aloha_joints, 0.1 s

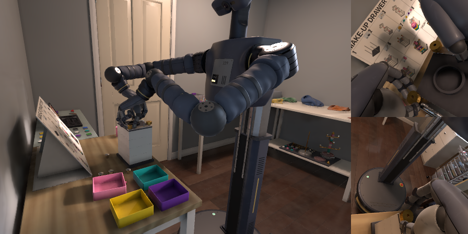R joints 76 48 -83 94 116 -99 -107, 427 -220 191, 0 0 -100, -90 43 0, 16, tips 14 31 124, 23 60 125, 7 63 125, -9 40 58, -21 40 52. L joints 61 11 -72 104 33 -87 55, 493 -84 190, 0 0 -100, -90 43 0, 16, tips 16 -31 124, 23 -64 125, 5 -60 124, -10 -42 56, -22 -41 51. Torso joints 756. Base. Camera 649 680 437, -41 -87 -26, -91 42 3
[1.060, 0.193, -1.254, 1.822, 0.570, -1.514, 0.967, 0.16, 0.016, -0.031, 0.124, 0.023, -0.064, 0.125, 0.005, -0.060, 0.124, -0.010, -0.042, 0.056, -0.022, -0.041, 0.051, 1.326, 0.844, -1.442, 1.648, 2.019, -1.736, -1.860, 0.17, 0.014, 0.031, 0.124, 0.023, 0.060, 0.125, 0.007, 0.063, 0.125, -0.009, 0.040, 0.058, -0.021, 0.040, 0.052, 0.756, 0.000, 0.000, 0.000]

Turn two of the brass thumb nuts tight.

[1.064, 0.202, -1.252, 1.817, 0.598, -1.481, 0.914, 0.01, 0.018, -0.058, 0.113, 0.022, -0.051, 0.121, 0.006, -0.052, 0.120, -0.011, -0.042, 0.056, -0.021, -0.041, 0.051, 1.319, 0.859, -1.435, 1.653, 2.027, -1.708, -1.823, 0.01, 0.018, 0.060, 0.112, 0.021, 0.047, 0.120, 0.006, 0.048, 0.119, -0.009, 0.041, 0.058, -0.021, 0.040, 0.052, 0.756, 0.000, 0.000, 0.000]
